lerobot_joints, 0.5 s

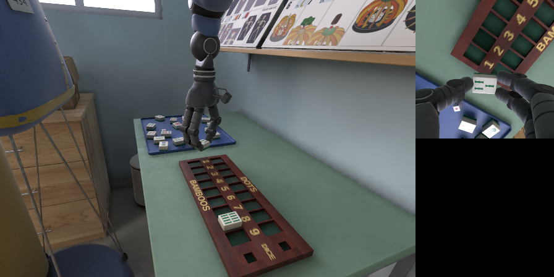R joints 104 29 -115 129 -68 -2 -28, 553 -88 880, 0 0 -100, -82 -58 0, 36, tips 0 -30 177, 15 28 178, -15 28 178. Torso joints 690. Camera 405 -655 1141, 25 88 -40, 96 -26 3
{"j1.pos": 103.8, "j2.pos": 29.4, "j3.pos": -115.4, "j4.pos": 129.2, "j5.pos": -68.3, "j6.pos": -2.4, "j7.pos": -28.5, "grip.pos": 24, "thumb_x.pos": 0.0, "thumb_y.pos": -30.3, "thumb_z.pos": 176.7, "index_x.pos": 15.2, "index_y.pos": 28.1, "index_z.pos": 178.3, "middle_x.pos": -15.2, "middle_y.pos": 28.1, "middle_z.pos": 178.3, "t1.pos": 689.6}

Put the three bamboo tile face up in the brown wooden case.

{"j1.pos": 104.4, "j2.pos": 37.2, "j3.pos": -116.9, "j4.pos": 133.0, "j5.pos": -69.2, "j6.pos": -3.6, "j7.pos": -11.6, "grip.pos": 14, "thumb_x.pos": 0.0, "thumb_y.pos": -24.0, "thumb_z.pos": 175.2, "index_x.pos": 15.2, "index_y.pos": 24.0, "index_z.pos": 176.9, "middle_x.pos": -15.2, "middle_y.pos": 24.0, "middle_z.pos": 176.9, "t1.pos": 689.4}
